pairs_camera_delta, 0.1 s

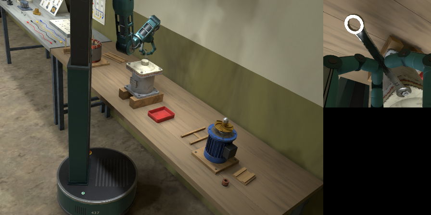R -110 -338 2037, -10 86 50, 56 46 -69, 7, tips 0 -7 136, 18 11 137, -6 4 137. Base. Camera 986, 13 -85 -51

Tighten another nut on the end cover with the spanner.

position x=+14 y=+0 z=+2 rotation rx=-1.0 ry=+7.7 rz=+4.4 grip=-7 thumb thumb_x=+0 thumb_y=+3 thumb_z=-1 index index_x=-5 index_y=-3 index_z=-3 middle middle_x=+5 middle_y=-2 middle_z=-3 | base forward=+0 left=+0 turn_left=+0.0
